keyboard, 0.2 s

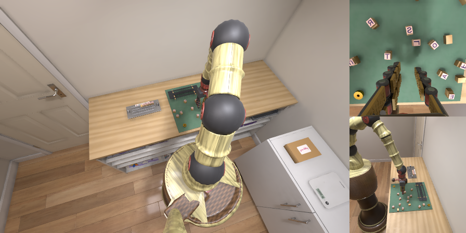R 196 916 609, 0 100 0, 96 0 29, 28. Base. Camera 1016, 0 88 48, 100 0 0

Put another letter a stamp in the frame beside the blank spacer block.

> d54 f3 s3 e10
